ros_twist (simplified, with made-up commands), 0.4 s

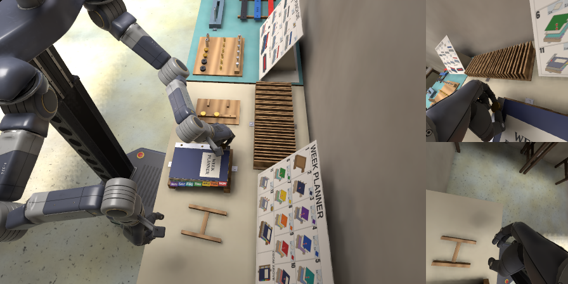R 443 -365 186, 20 54 -82, -28 -77 -57, 29, tips 14 25 124, 23 68 126, 7 69 125, -10 40 66, -22 39 59. L 542 -8 87, 0 0 -100, -56 -83 0, 8, tips 17 -31 106, 18 -63 107, 6 -44 71, -10 -40 63, -21 -40 57. Base. Camera 694 -528 956, -19 52 -84, 96 28 -5

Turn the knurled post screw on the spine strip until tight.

right_twist: {linear: {x: 0.000, y: 0.001, z: 0.001}, angular: {x: 0.00, y: 0.00, z: 0.00}}
right_gripper: {position: 0.029}
right_thumb: {thumb_x: 0.000, thumb_y: 0.000, thumb_z: 0.000}
right_index: {index_x: 0.000, index_y: 0.000, index_z: 0.000}
right_middle: {middle_x: 0.000, middle_y: 0.000, middle_z: 0.000}
right_ring: {ring_x: 0.000, ring_y: 0.000, ring_z: 0.000}
right_little: {little_x: 0.000, little_y: 0.000, little_z: 0.000}
left_twist: {linear: {x: 0.000, y: 0.002, z: 0.000}, angular: {x: 0.00, y: 0.00, z: -1.84}}
left_gripper: {position: 0.000}
left_thumb: {thumb_x: 0.002, thumb_y: -0.003, thumb_z: -0.001}
left_index: {index_x: 0.003, index_y: 0.007, index_z: -0.001}
left_middle: {middle_x: 0.000, middle_y: 0.000, middle_z: -0.011}
left_ring: {ring_x: 0.001, ring_y: 0.000, ring_z: -0.011}
left_little: {little_x: 0.002, little_y: -0.002, little_z: -0.007}
cmd_vel: {linear: {x: 0.000, y: 0.000}, angular: {z: 0.000}}
